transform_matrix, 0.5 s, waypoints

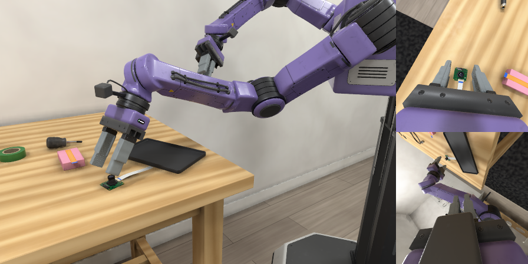R 496 168 198, -9 84 -53, -39 -52 -76, 13. L 582 549 53, 21 53 -82, 93 -37 0, 50. Camera 220 990 309, 32 -89 -33, -94 -34 0
right matrix: 0.915 -0.395 -0.086 0.496 -0.145 -0.519 0.842 0.168 -0.377 -0.758 -0.532 0.198; gripper: 0.013
left matrix: 0.301 0.931 0.207 0.582 0.768 -0.365 0.526 0.549 0.565 0.001 -0.825 0.053; gripper: 0.050

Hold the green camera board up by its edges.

right matrix: 0.914 -0.395 -0.086 0.494 -0.145 -0.519 0.842 0.169 -0.378 -0.758 -0.532 0.197
left matrix: 0.301 0.931 0.207 0.581 0.768 -0.365 0.526 0.551 0.565 0.001 -0.825 0.051
